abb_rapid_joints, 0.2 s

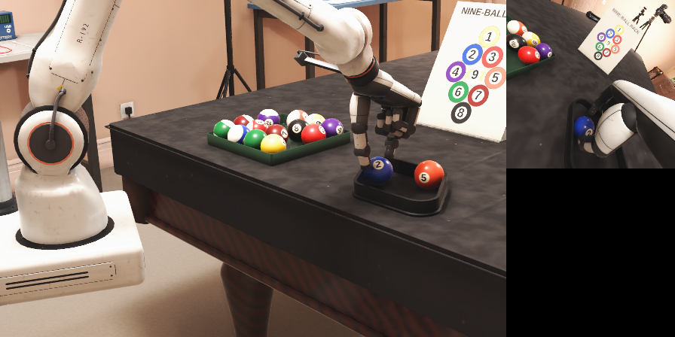R joints 4 18 105 31 36 -73, 677 54 62, 0 0 -100, 87 50 0, 35, tips 21 28 177, 22 105 178, 9 64 89, -14 61 79, -31 59 72. Torso joints 405. Camera 96 -1301 534, 22 92 -32, 97 -25 -5
MoveAbsJ [3.5,18.4,105.3,31.5,35.7,-73.2], vmax, fine, tool0;
g_MoveTo 34.9;
Set_thumb [21.3,28.1,176.9];
Set_index [21.9,104.6,177.8];
Set_middle [9.0,64.0,89.3];
Set_ring [-14.0,61.3,79.3];
Set_little [-31.0,59.2,71.8];
Set_torso [405.2];

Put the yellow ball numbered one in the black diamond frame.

MoveAbsJ [1.7,14.9,104.2,22.8,38.7,-63.0], vmax, fine, tool0;
g_MoveTo 40.6;
Set_thumb [21.4,23.3,176.9];
Set_index [21.9,108.3,177.8];
Set_middle [9.0,62.8,97.8];
Set_ring [-14.0,58.6,87.2];
Set_little [-30.5,56.5,78.1];
